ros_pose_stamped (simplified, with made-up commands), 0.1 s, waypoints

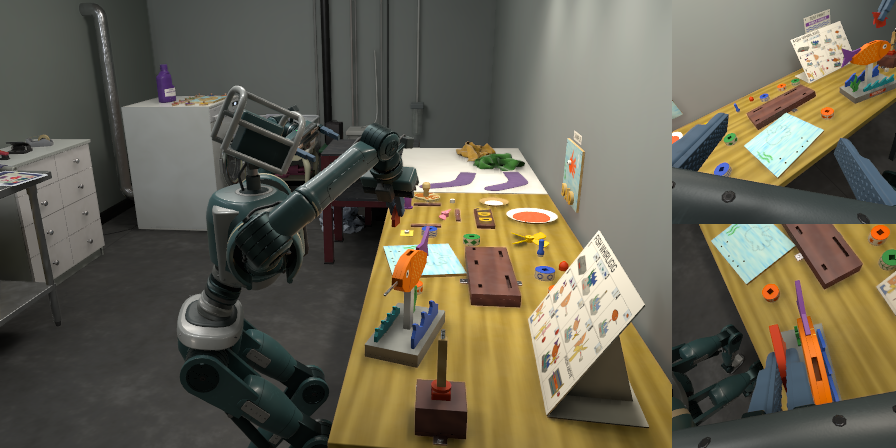R 350 -300 315, 28 48 -83, 85 -53 -2, 7. L 253 327 341, 69 -67 -27, -71 -55 -44, 110. Base. Camera 70 -1534 709, 11 94 -32, 99 -12 -3
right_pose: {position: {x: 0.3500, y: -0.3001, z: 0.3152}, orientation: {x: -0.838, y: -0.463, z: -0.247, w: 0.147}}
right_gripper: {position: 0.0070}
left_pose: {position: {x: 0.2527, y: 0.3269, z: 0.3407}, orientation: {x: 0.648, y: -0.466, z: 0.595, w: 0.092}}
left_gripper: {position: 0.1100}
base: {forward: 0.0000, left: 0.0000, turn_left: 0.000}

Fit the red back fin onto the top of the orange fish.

right_pose: {position: {x: 0.3661, y: -0.3110, z: 0.3012}, orientation: {x: -0.839, y: -0.462, z: -0.248, w: 0.147}}
right_gripper: {position: 0.0003}
left_pose: {position: {x: 0.2528, y: 0.3268, z: 0.3407}, orientation: {x: 0.648, y: -0.466, z: 0.595, w: 0.092}}
base: {forward: -0.0003, left: -0.0005, turn_left: 0.000}
